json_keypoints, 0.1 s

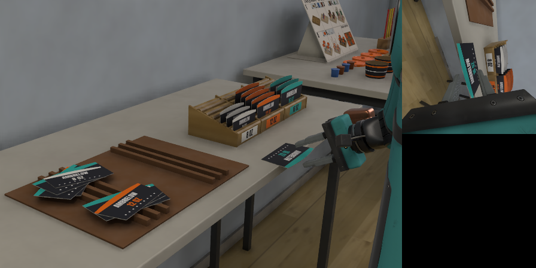R 336 -413 10, 87 -5 -48, 48 -2 88, 38. Camera 16 602 430, 48 -81 -34, -86 -51 2
{"arm": {"points": [230.9, -406.7, 68.3, 321.6, -411.9, -15.3, 349.8, -413.3, 35.7]}}

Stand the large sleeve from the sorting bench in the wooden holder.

{"arm": {"points": [225.5, -407.2, 38.0, 334.1, -413.0, -19.1, 348.0, -414.0, 31.9]}}
